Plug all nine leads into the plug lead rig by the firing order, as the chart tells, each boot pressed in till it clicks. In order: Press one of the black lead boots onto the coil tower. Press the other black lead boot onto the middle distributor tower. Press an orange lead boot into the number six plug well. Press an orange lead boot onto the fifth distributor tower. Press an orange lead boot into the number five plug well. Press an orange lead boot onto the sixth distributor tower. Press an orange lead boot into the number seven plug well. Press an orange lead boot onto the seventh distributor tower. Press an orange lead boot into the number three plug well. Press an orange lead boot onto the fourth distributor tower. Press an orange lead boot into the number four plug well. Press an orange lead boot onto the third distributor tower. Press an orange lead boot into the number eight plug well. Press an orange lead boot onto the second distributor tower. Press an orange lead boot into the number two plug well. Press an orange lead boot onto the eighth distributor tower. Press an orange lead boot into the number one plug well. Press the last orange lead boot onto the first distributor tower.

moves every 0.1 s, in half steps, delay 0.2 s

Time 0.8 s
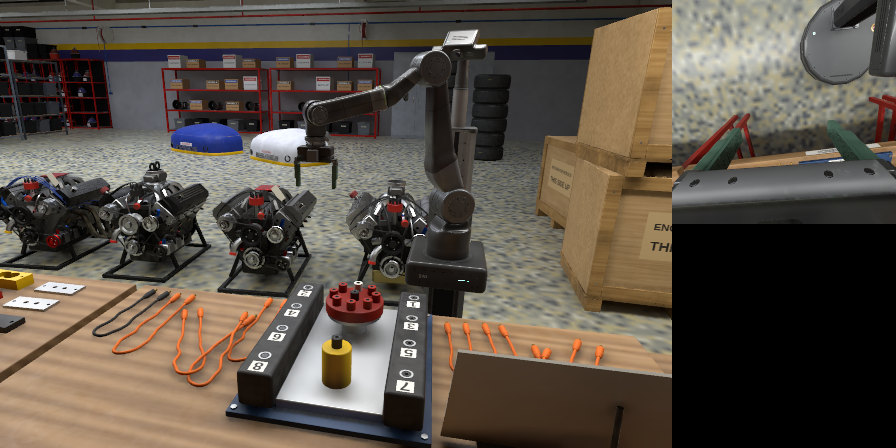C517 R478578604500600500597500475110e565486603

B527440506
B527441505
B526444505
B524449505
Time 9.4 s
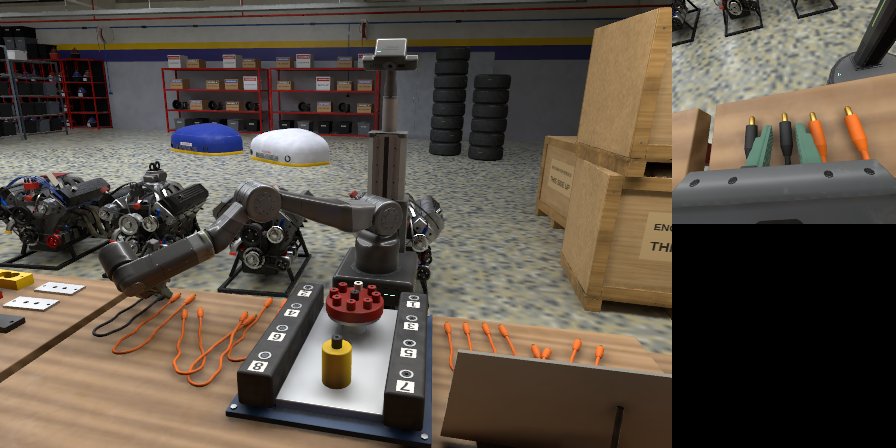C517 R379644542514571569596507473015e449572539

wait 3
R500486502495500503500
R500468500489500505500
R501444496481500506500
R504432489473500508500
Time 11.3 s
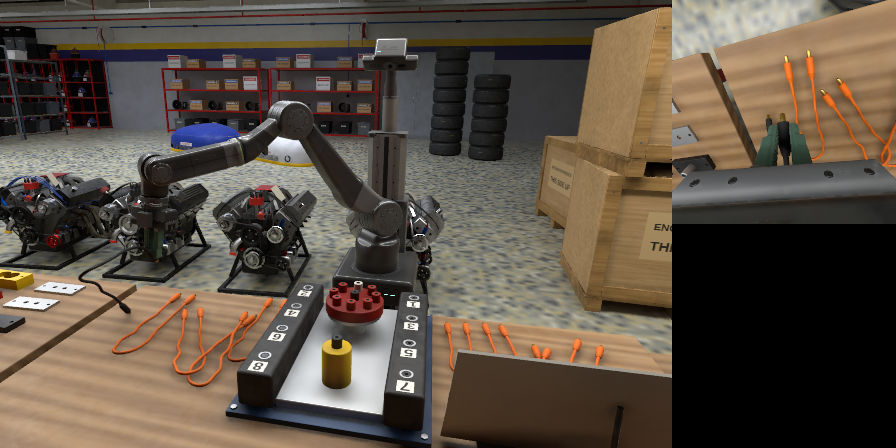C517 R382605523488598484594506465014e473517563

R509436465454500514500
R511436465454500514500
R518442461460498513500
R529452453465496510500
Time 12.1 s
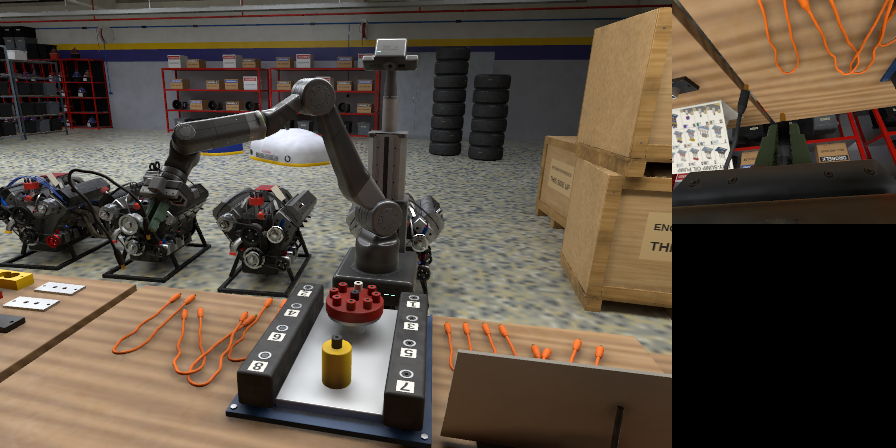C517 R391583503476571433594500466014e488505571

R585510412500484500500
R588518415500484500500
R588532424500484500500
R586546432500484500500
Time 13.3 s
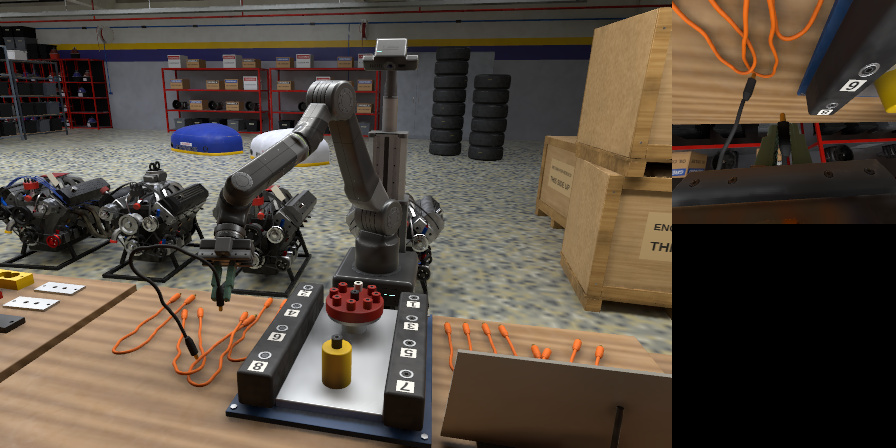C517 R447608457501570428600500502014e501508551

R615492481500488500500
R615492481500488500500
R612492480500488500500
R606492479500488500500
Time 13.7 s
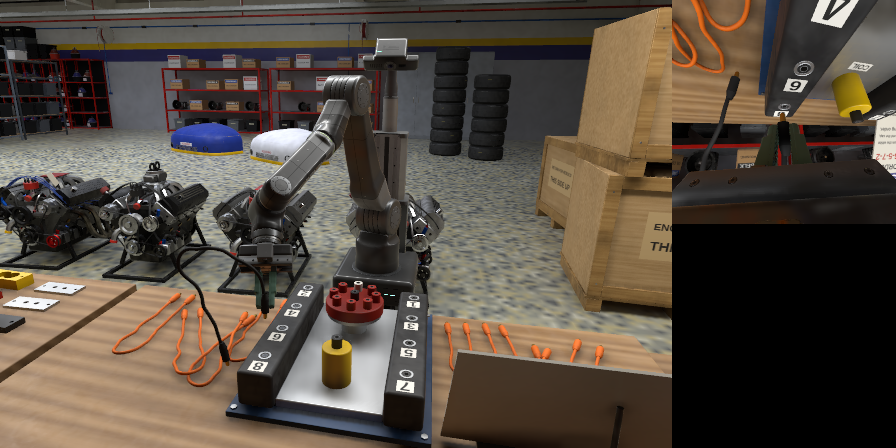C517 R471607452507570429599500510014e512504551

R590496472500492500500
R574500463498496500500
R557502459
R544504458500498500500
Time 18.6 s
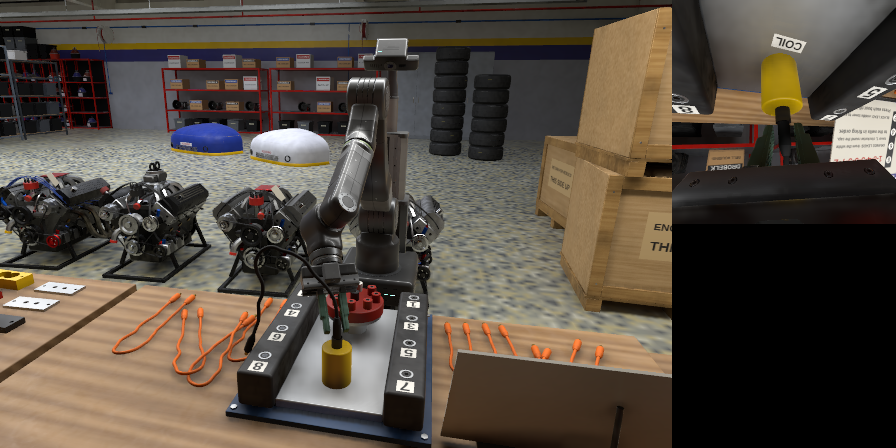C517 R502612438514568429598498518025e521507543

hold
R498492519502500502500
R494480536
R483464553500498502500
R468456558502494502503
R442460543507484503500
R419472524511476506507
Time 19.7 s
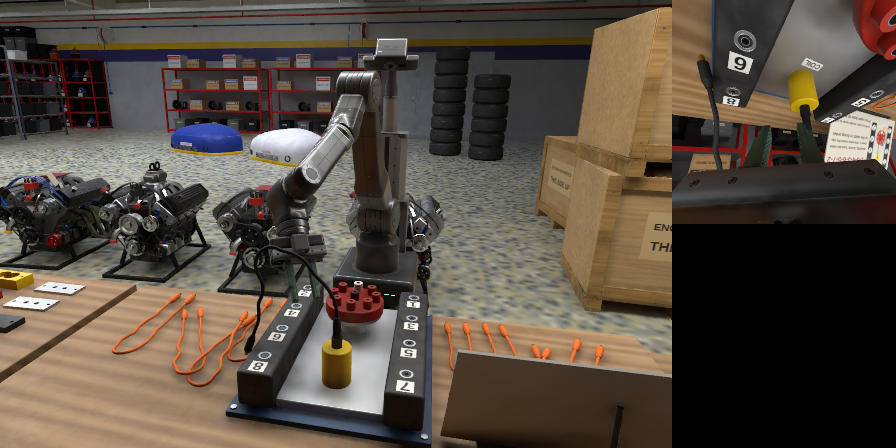C517 R481602450525576440592501539032e510506548

R466518501510474506500
hold
hold
R502498502
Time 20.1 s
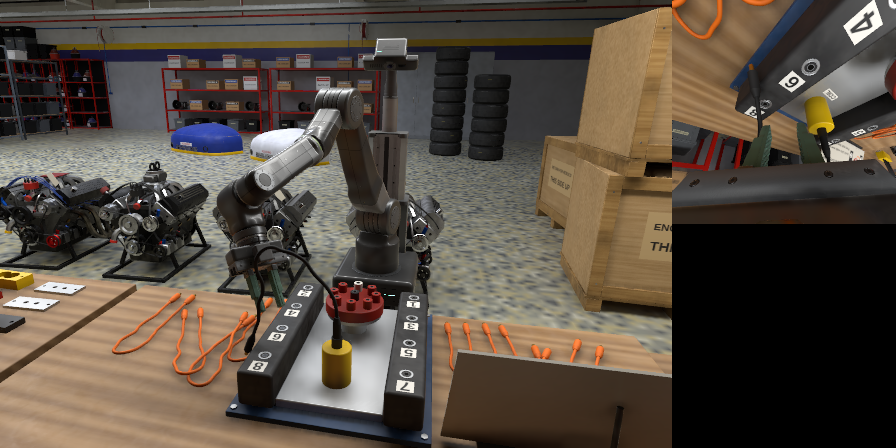C517 R469606449533583455580501560032e502513540

hold
hold
R502498500
hold
hold
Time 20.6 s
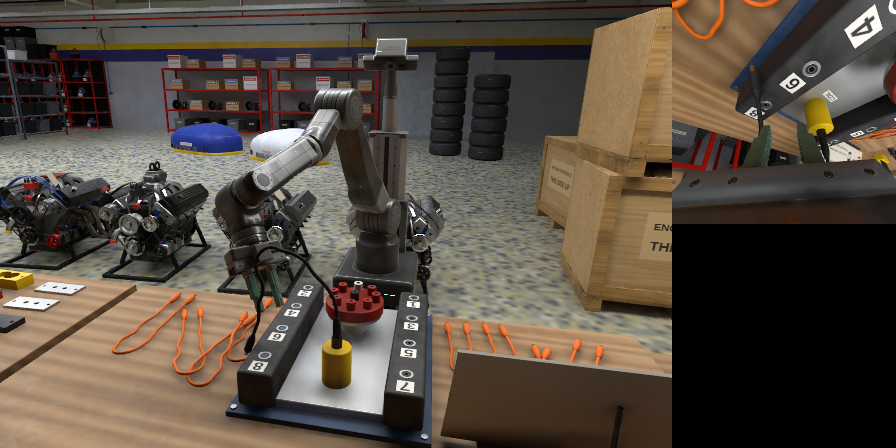C517 R469606449533583454580501560032e502513540

hold
R498504500502494500500
R490510502504486501500
R480518500509476502500
R471524498513466503500
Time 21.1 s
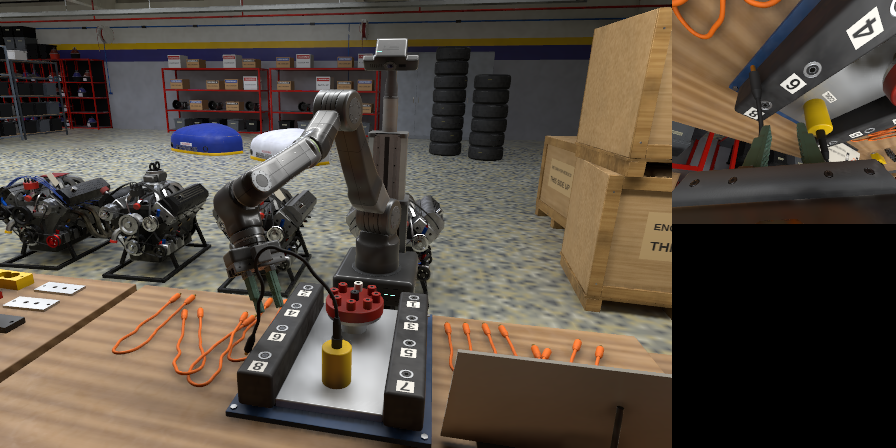C517 R468607449535584458577500564032e501515538

R465532497515458505500
R461534500517456504500
R461534500517454502500
R463532498515456503500
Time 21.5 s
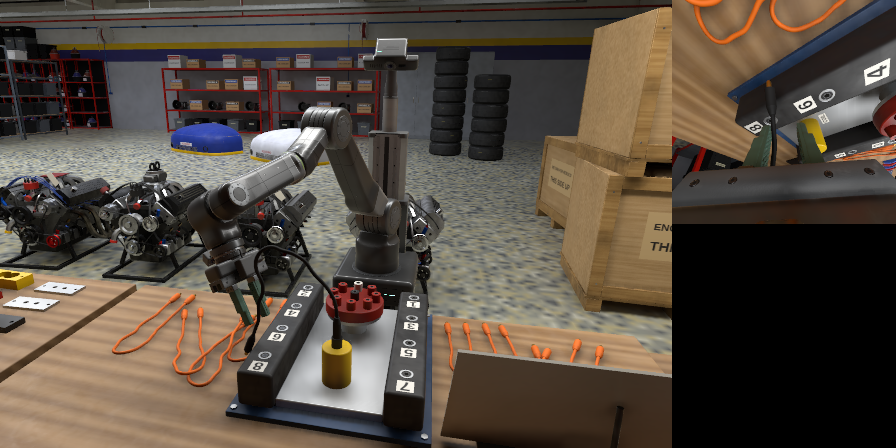C517 R460614448542588479556494583032e493528528

R473534498513462503500
R489532498511470504500
R508530498507482503500
R522526497502492502500
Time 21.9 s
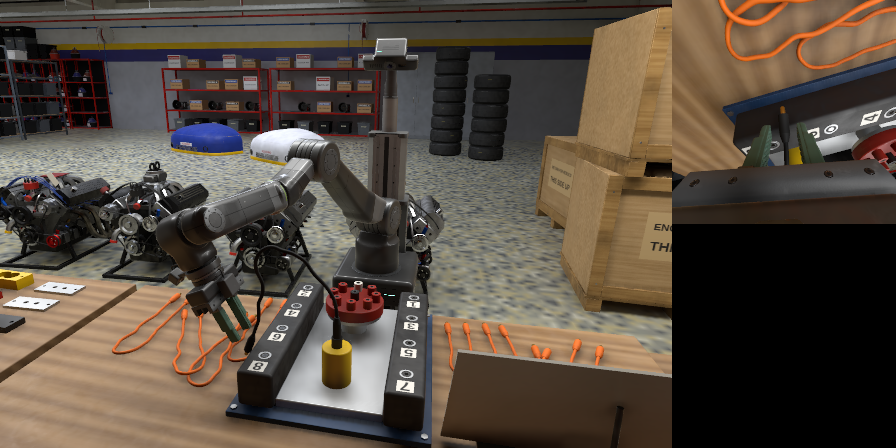C517 R454621448543590501530485594032e488545517

R522518497500496500500
R518510498
R510506500
R506500501
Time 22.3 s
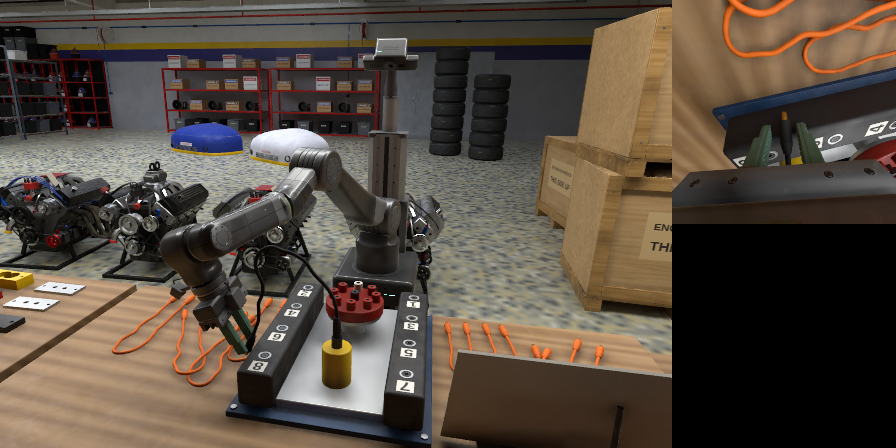C517 R458626447543590504525484595032e489547515

hold
hold
R502500502500500502468
hold
hold
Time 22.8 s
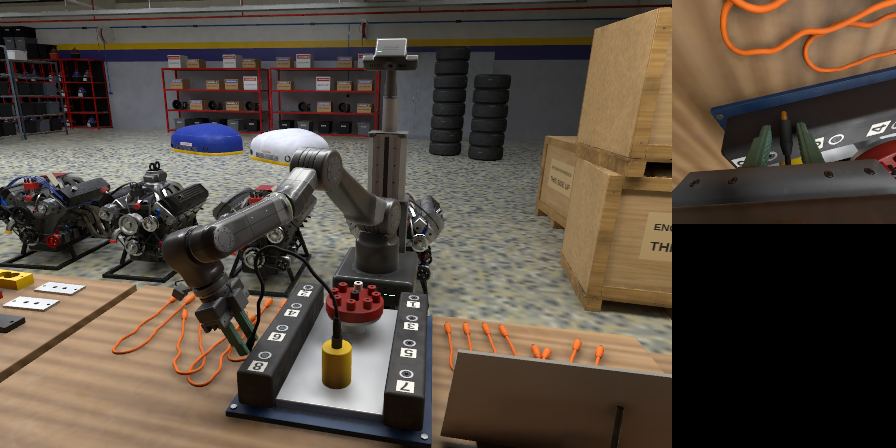C517 R458626447542591504525484595032e490547515

hold
hold
hold
R498492500498504500500
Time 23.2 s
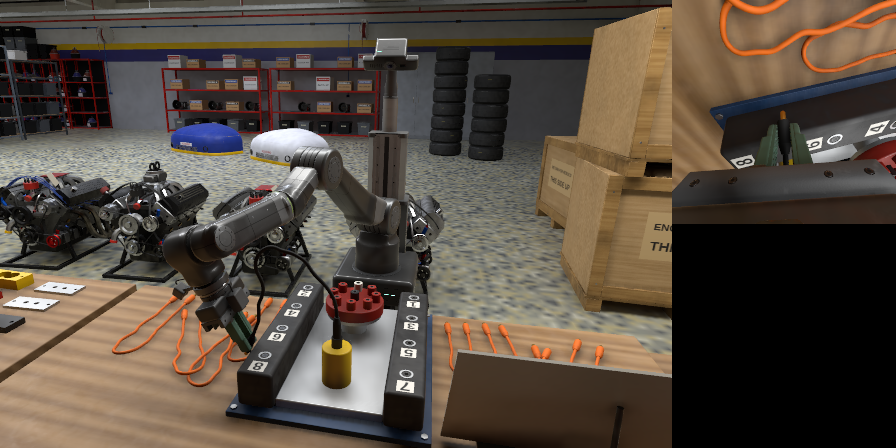C517 R458626447542591504525484595014e490547515

R486474503498508498500
R483454514495514497500
R492446528491522496500
R512448545487530497500
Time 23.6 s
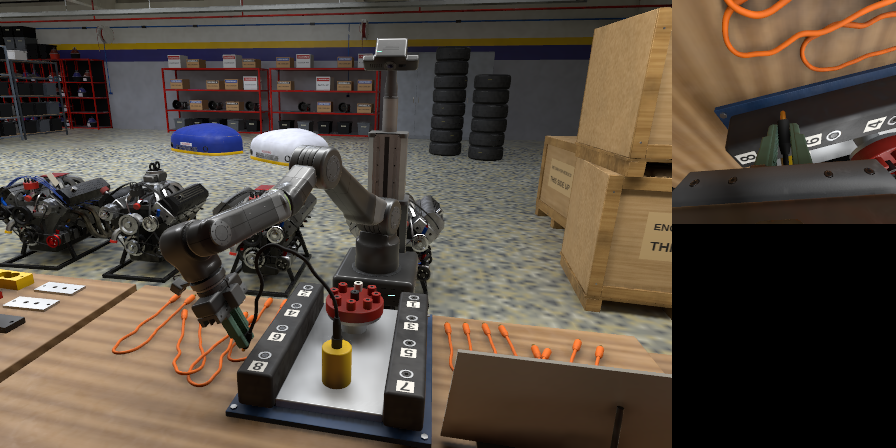C517 R456621448544590500531485594014e488544518

R537460559485536495500
R556472570485540495500
R563476574485542495500
R563478574484544493500
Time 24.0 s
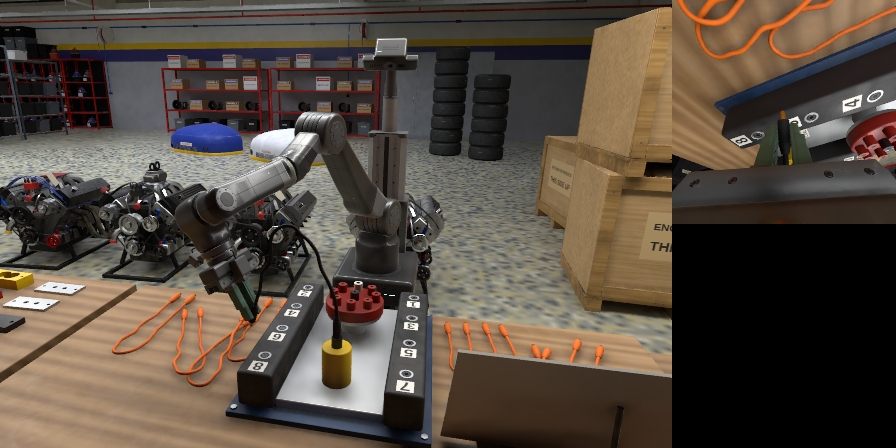C517 R462612460544587478554494584014e494521535

R564478576484544493500
R564478576484542493500
R566480576484542493500
R569482571486540493500
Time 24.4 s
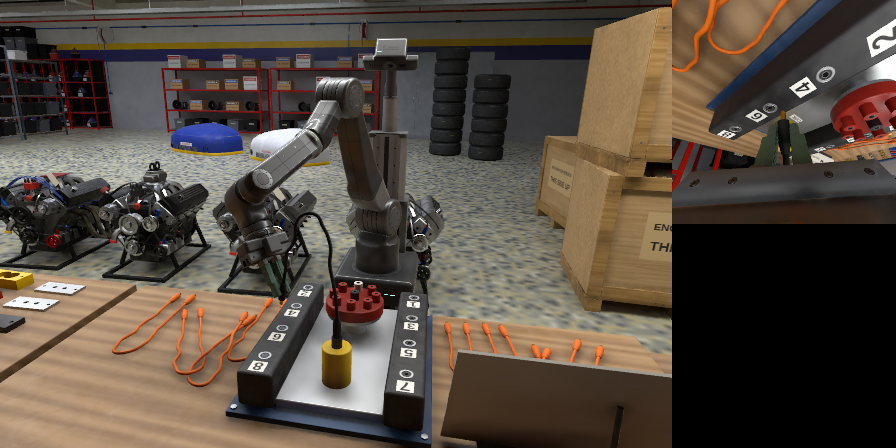C517 R476608476536581454579500562014e507503556

R578486565486536493500
R588490559487534495500
R596496555489532496500
R593498543491526496500
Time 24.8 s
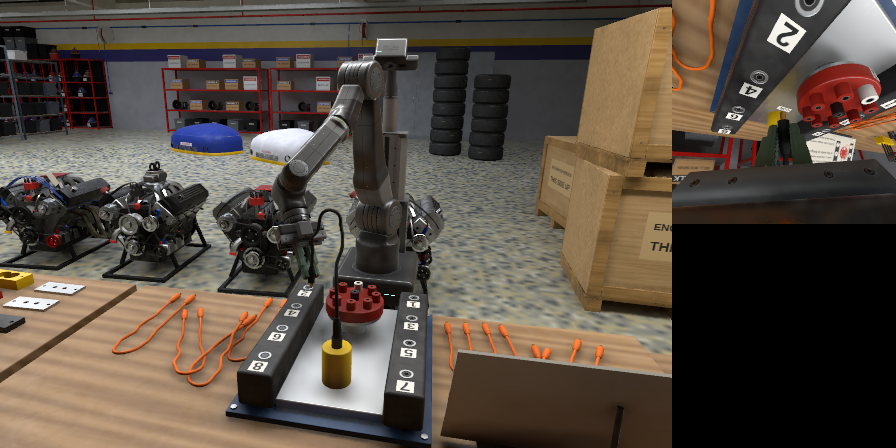C517 R492605490524573436593501536014e522494576

R581500525491520496500
R561504499493516497500
R539508471
R521508456500502498500
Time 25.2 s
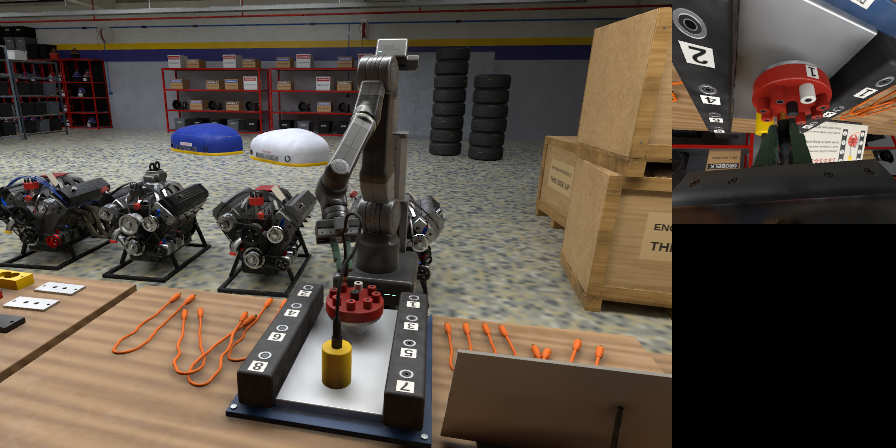C517 R510605496513569429598501519014e531491588

R509506459
R507502474
R504500489498500500500
hold
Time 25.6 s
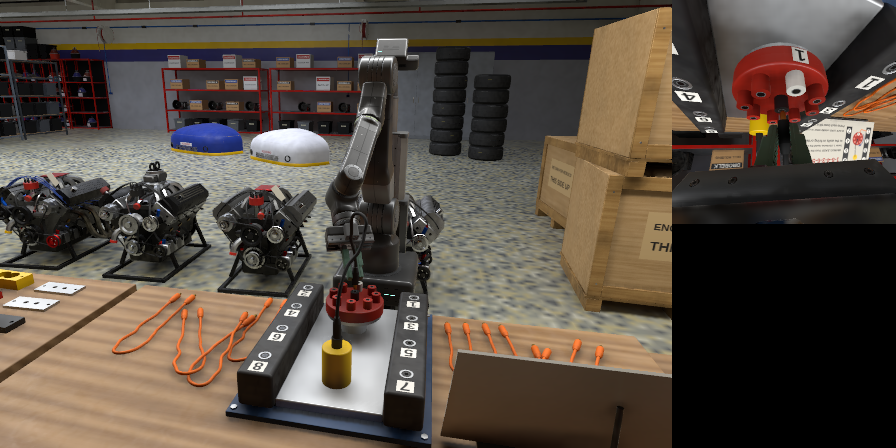C517 R513607487513569429598500518014e530492581

hold
hold
R500498502
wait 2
R498500502
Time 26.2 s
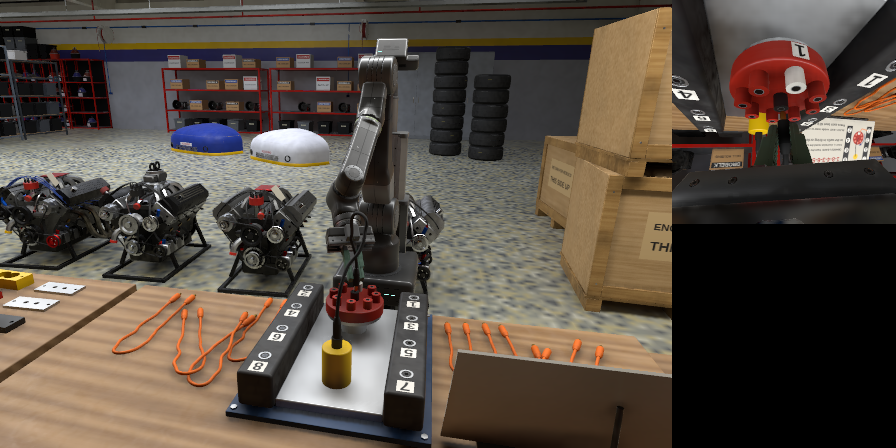C517 R513607487513568428598500518014e530492581

R497502503
R497504503
R498508502
R500510502
R500510500
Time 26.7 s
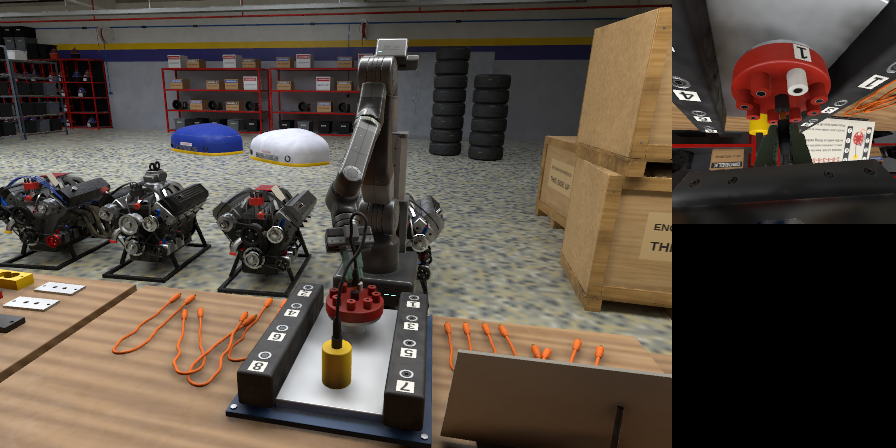C517 R512608487513568428598500518014e529492580

R500512500
R500514500
R500514500
R500516500
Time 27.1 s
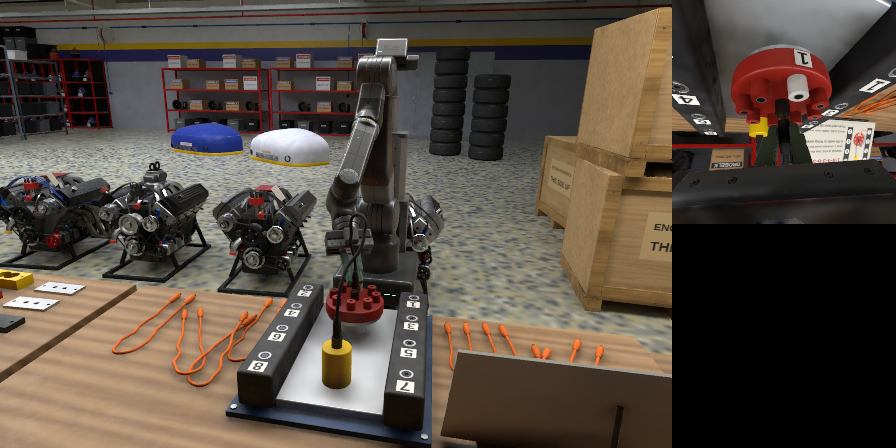C517 R512610488513568428598500518014e528492578

R500518500
R500522500
R500520500
R500524500
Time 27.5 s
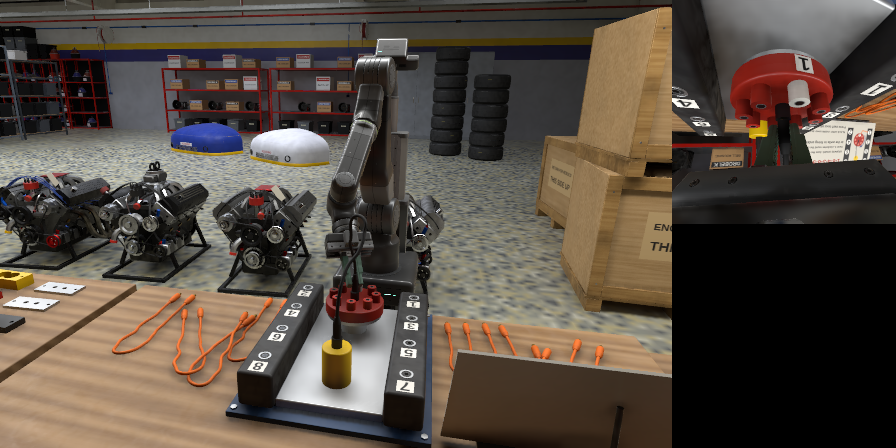C517 R512611488513567427598500518014e527493576

R500530500
R500502498502500502500
hold
hold
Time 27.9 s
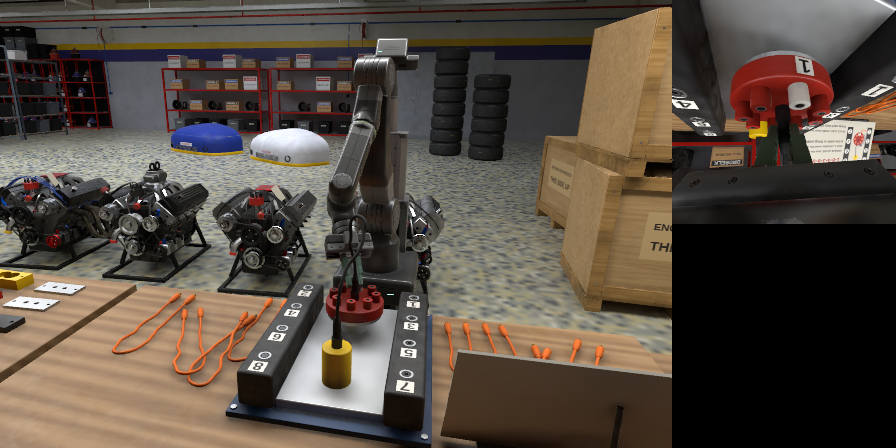C517 R512611488513566426598501518014e527493577

hold
hold
hold
R500500500
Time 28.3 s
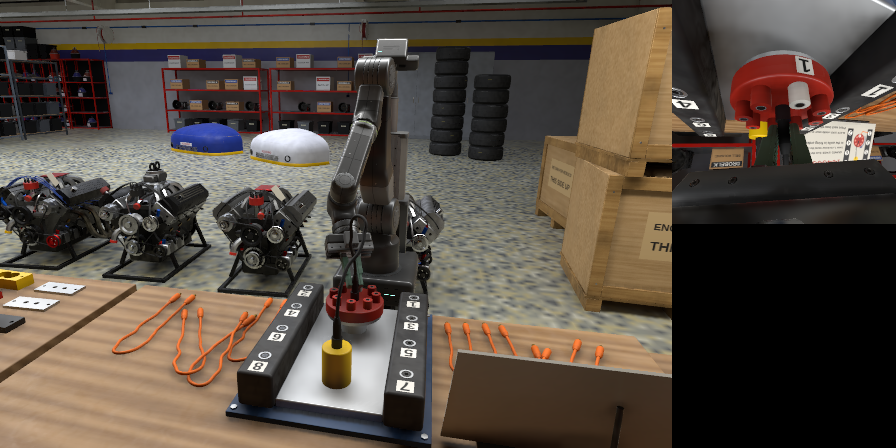C517 R512611488513567427598501518014e528493577

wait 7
R500500500500500500510
hold
hold
hold
hold
hold
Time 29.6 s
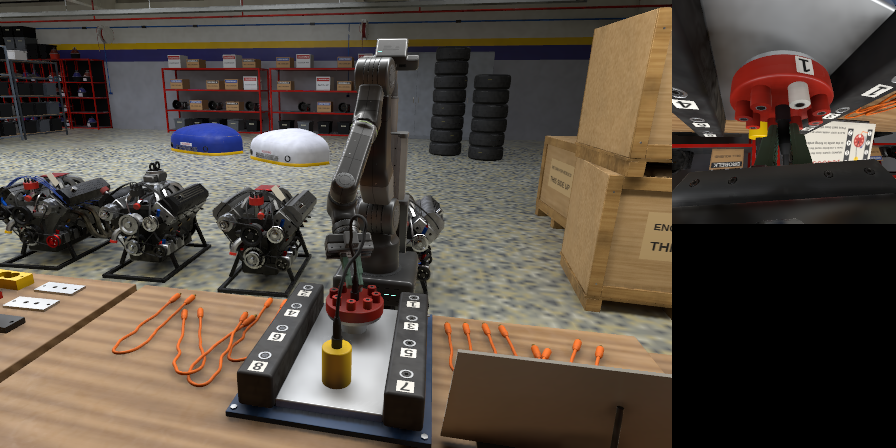C517 R512611487513568427598501518024e528493577

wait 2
R498490519502500500500
R494480536
R483468553504500501500
R470468562509500502500
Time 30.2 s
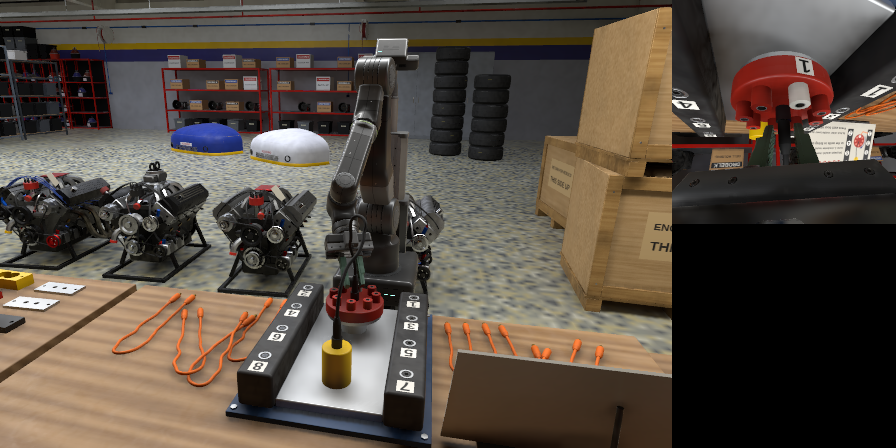C517 R512610490513568428598500518024e529492581

R444482555519500504500
R419504540532500507503
R394526521545500509500
R380542512551502509500
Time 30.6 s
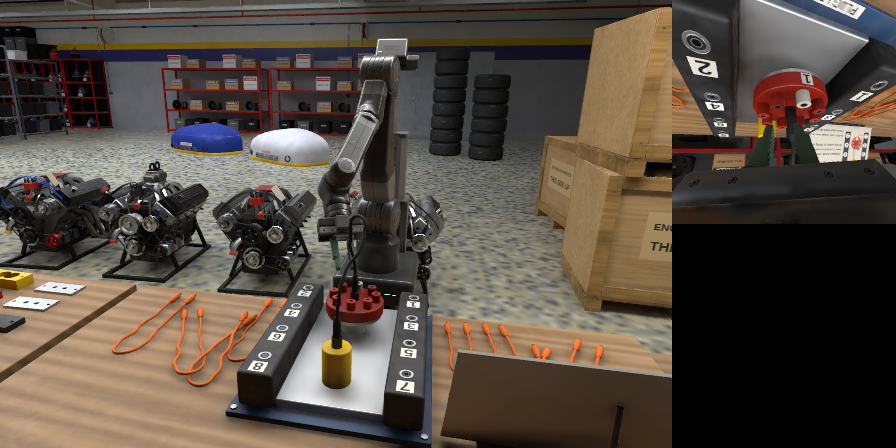C517 R503605502512575436598500519024e532491589

R373548509555502510500
R373546511556500512500
R374544513554500513500
R374542513554502511500
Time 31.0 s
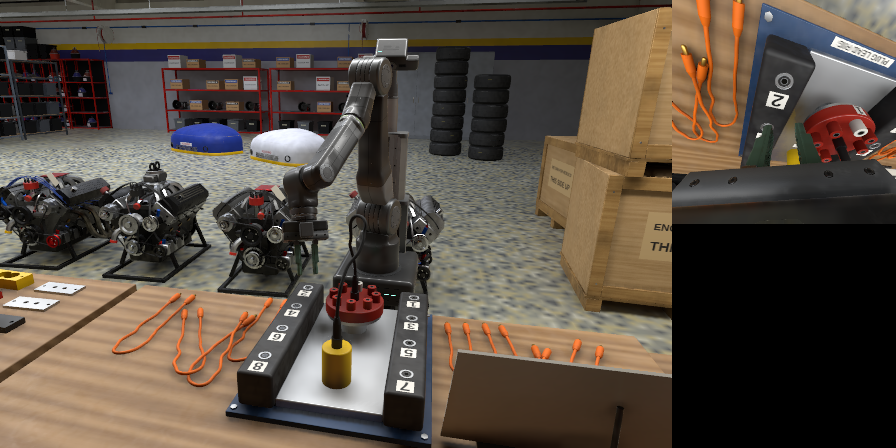C517 R477613505507595468598500519027e519495570

R374542513554502511500
R376540513554500513503
R376538513556500512500
R384534511552500511500
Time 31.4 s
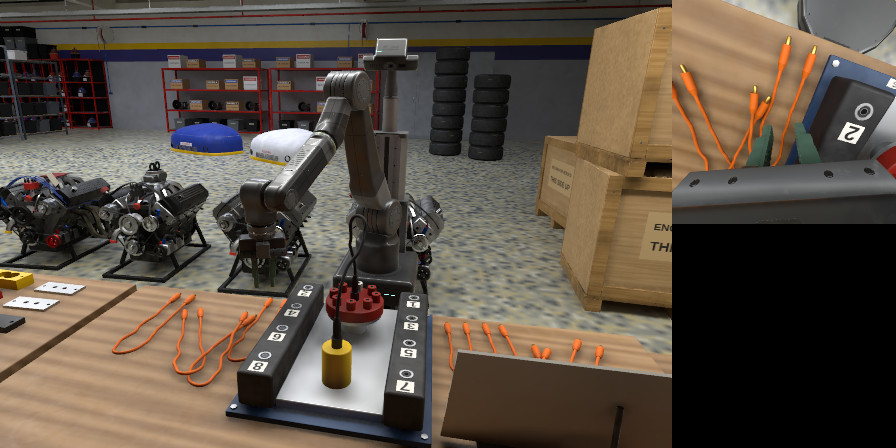C517 R450622508499600508598499519027e502508549

R428522508532500507500
R477508505
hold
R502498500
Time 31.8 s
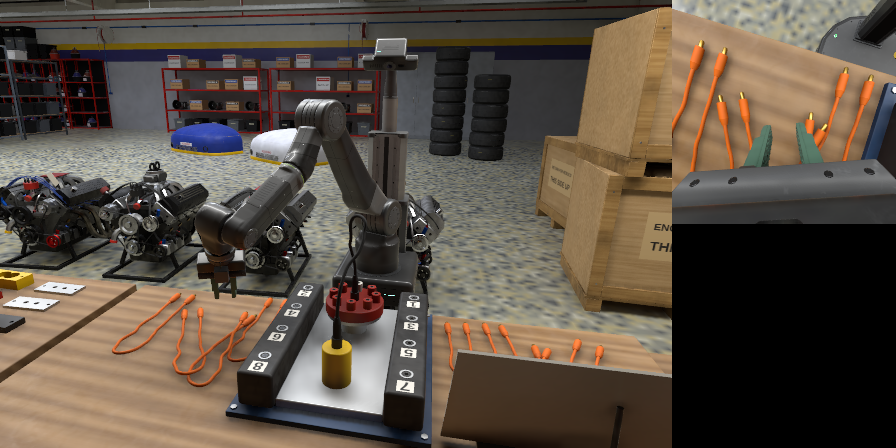C517 R430628509494593537598499518030e491521538

hold
hold
hold
R484504503507498503500
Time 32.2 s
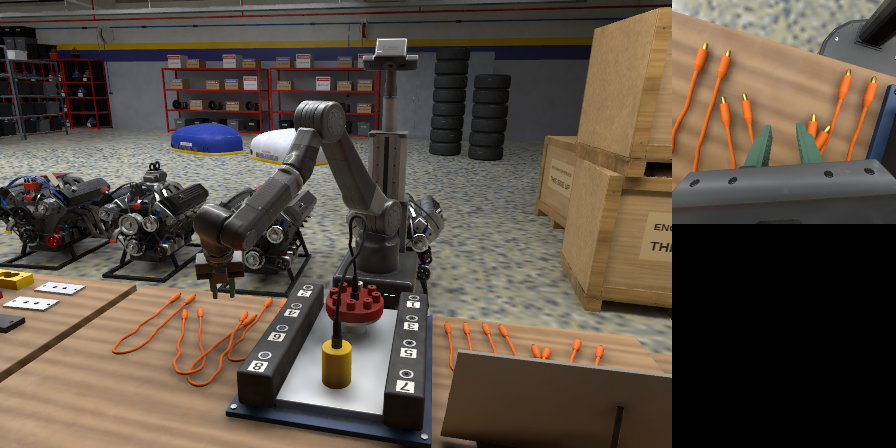C517 R430628509493593537598500518030e491521538

R462510506515494505500
R432518507526492507500
R410522509533490509500
R406530512535488509500
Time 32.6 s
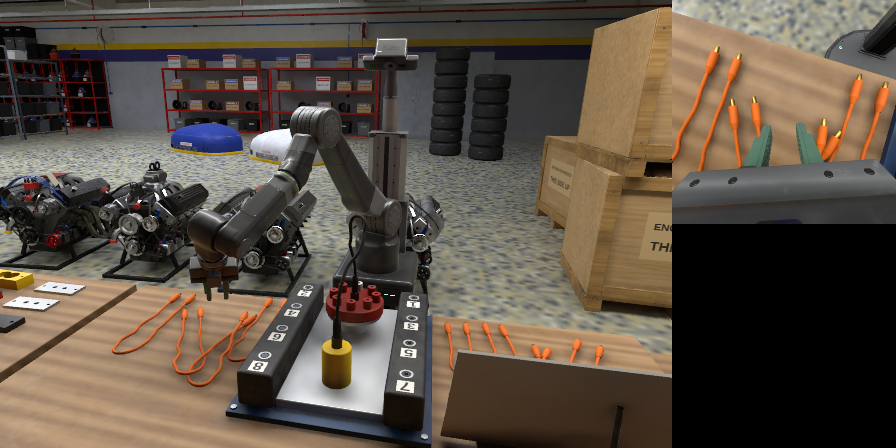C517 R421630510489588546598501522030e486528533

R417532514533488509500
R441538513522492507500
R468540513511496504500
R486532511505498503500
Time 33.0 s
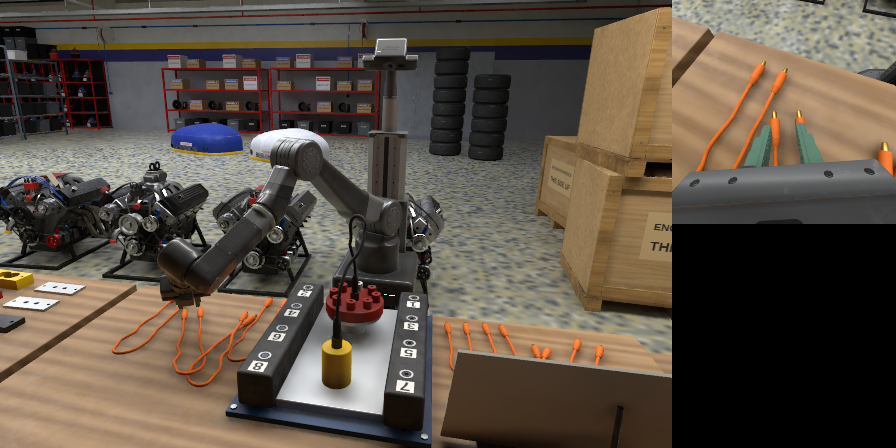C517 R404638512481575563596500529030e475546525

R497522507
R501510504
hold
hold
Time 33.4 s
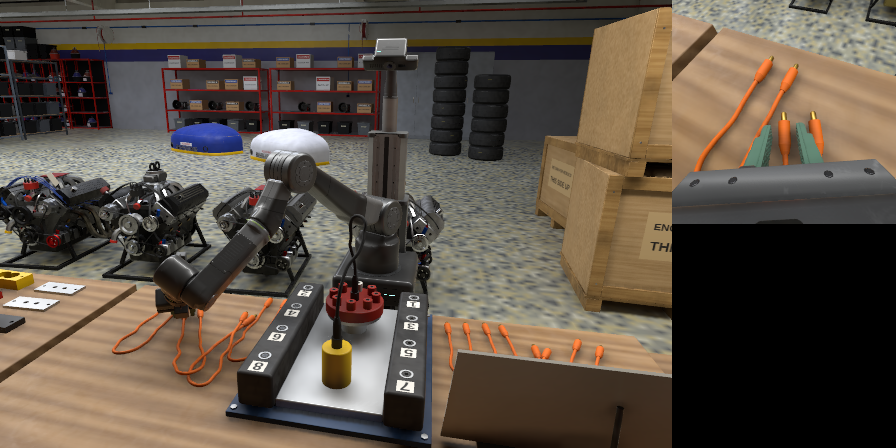C517 R402644514480573565595500530030e473550524

R502498502
R502498502500500500469
hold
hold
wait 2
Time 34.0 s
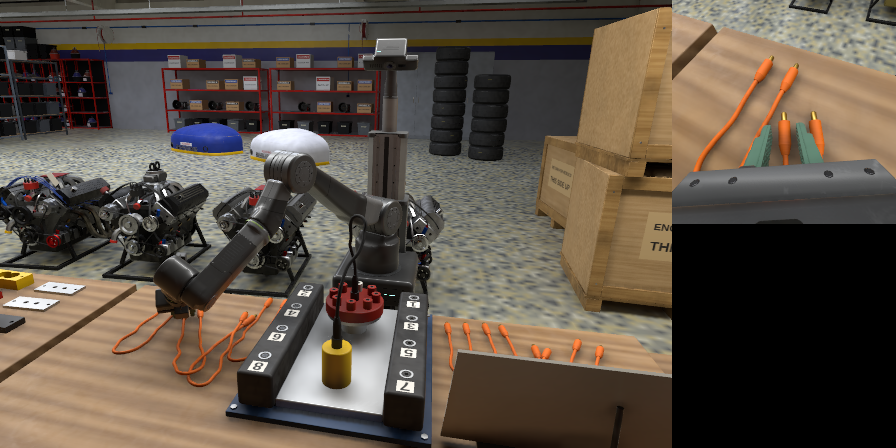C517 R402644514480573565595500530015e473550524

hold
R502496502
R502478500496500501500
R502456498490502500500
R505430495482506500500
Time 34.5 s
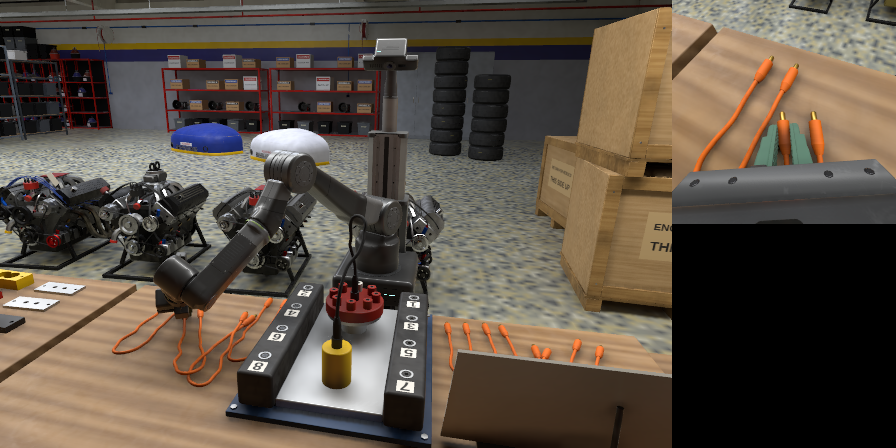C517 R402642514479574564595501530014e473549525

R506412490475508499500
R510400479469508499500
R512394471463510498500
R517390466459512499500
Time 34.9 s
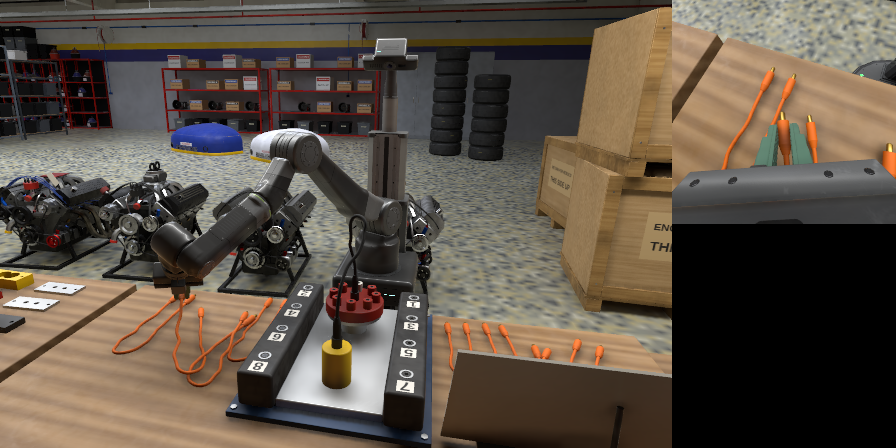C517 R403624511483584551597505525014e478535532

R519388467455514500500
R522386469454514498500
R525384472454512498500
R525384472455512500500
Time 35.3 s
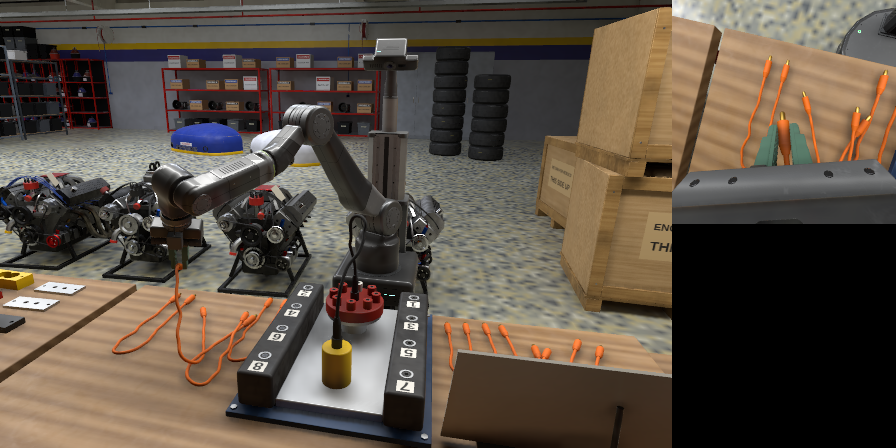C517 R406600503487597523599510513014e485520544

R525382472453514500500
R525382472452514498500
R523380473454512498500
R523380473454512498500
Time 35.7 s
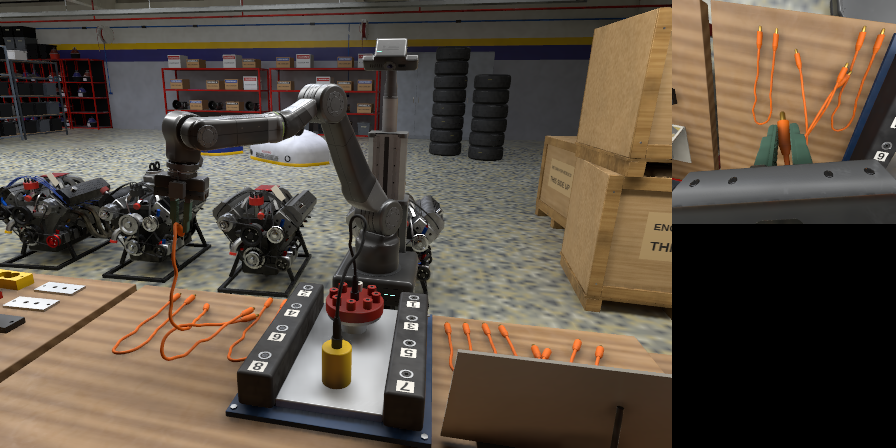C517 R411575497488599490599512499014e494508556

R525380472452512498500
R525378472453512500500
R523376474455512500500
R521380475454512498500
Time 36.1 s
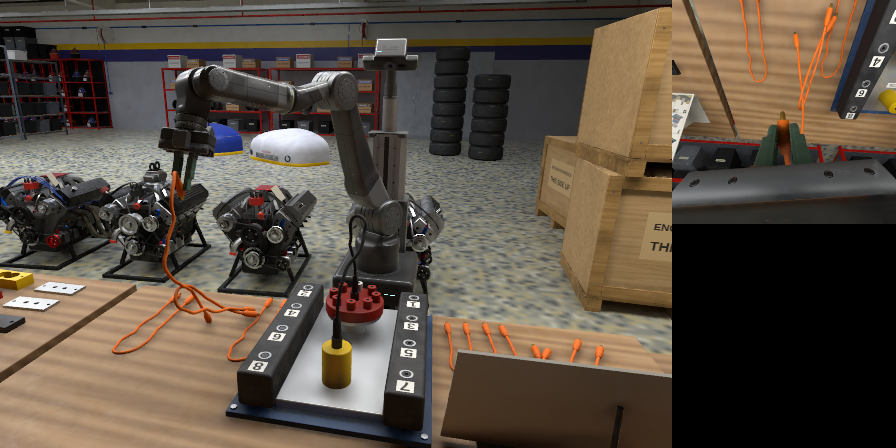C517 R416549491486590458599508486014e502501566

R522386477457512499500
R519408482465510499500
R514432489475506499500
R507464494485504499500
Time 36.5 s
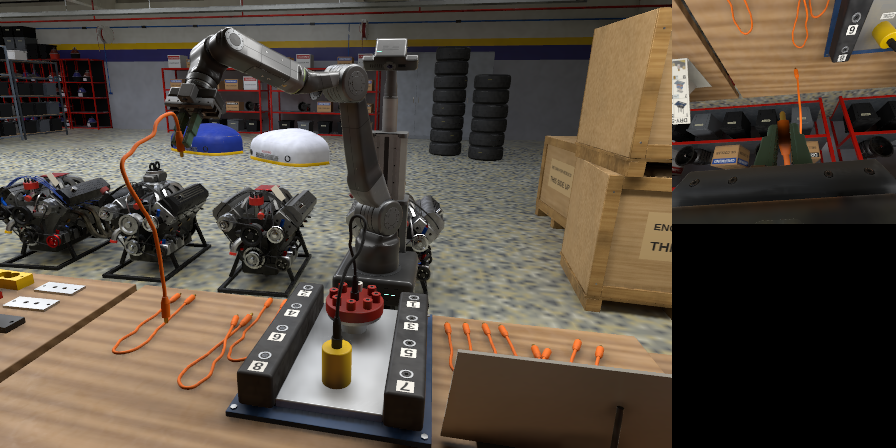C517 R420525485482574435597502476014e508497573

hold
hold
hold
R502498502
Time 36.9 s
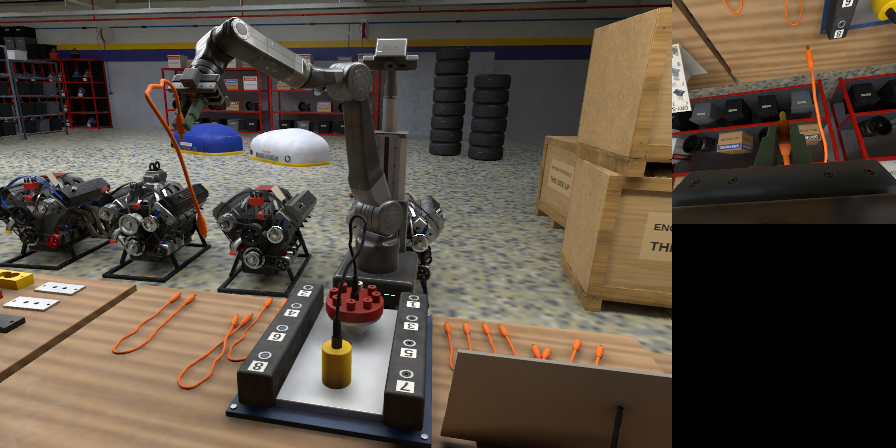C517 R420521484482570431597499474014e509496575

hold
hold
hold
hold
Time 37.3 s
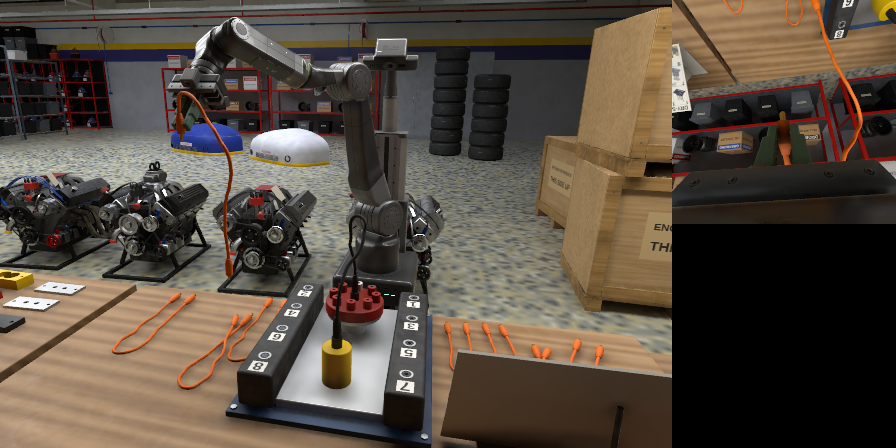C517 R420521484482570431597500474014e509496574

hold
hold
hold
hold
